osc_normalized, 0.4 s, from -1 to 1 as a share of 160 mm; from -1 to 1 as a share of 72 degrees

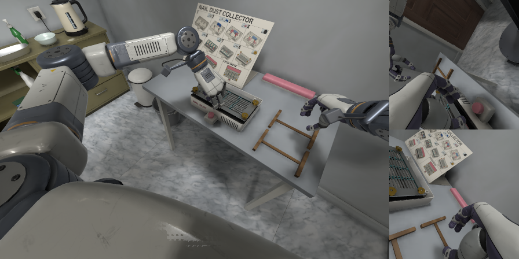R 533 -187 152, 19 6 -98, 93 31 20, 34, tips 15 22 124, 23 71 125, 6 72 125, -10 40 66, -22 39 59. L 532 129 113, 26 -15 -95, 53 85 1, 31, tips 15 -24 124, 24 -70 126, 6 -69 125, -10 -40 66, -21 -39 59. Base. Head 23 54. Camera 117 28 519, 54 23 -81, 39 -92 0

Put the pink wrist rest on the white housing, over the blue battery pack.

[0.000, 0.000, 0.000, 0.000, 0.000, 0.000, 0.28, 0.000, 0.000, 0.000, 0.000, 0.000, 0.000, 0.000, 0.000, 0.000, 0.000, 0.000, 0.000, 0.000, 0.000, 0.000, 0.000, 0.000, 0.000, 0.000, 0.000, 0.000, 0.35, 0.000, 0.000, 0.000, 0.000, 0.000, 0.000, 0.000, 0.000, 0.000, 0.000, 0.000, 0.000, 0.000, 0.000, 0.000, 0.001, 0.000, 0.044, 0.000, 0.000]
